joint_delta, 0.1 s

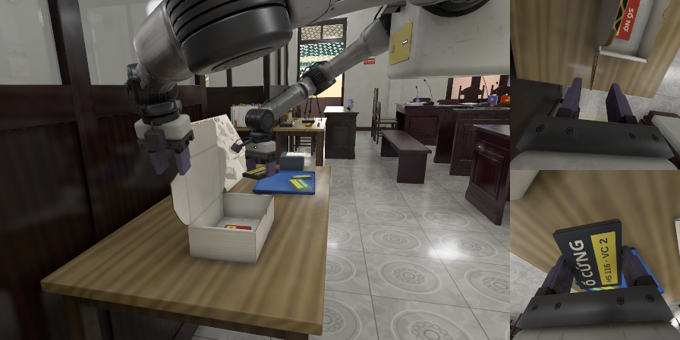R joints 59 48 -93 102 63 -69 -4, 451 -249 896, 0 0 -100, 89 -45 0, 73. L joints 71 43 -86 94 85 -70 -40, 540 186 1019, 0 -26 -97, -100 0 0, 40. Torso joints 481. Base. Camera 225 758 1172, 23 -94 -26, -97 -23 -3

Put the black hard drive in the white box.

R514430486496492477414494 L500500500500500500500500
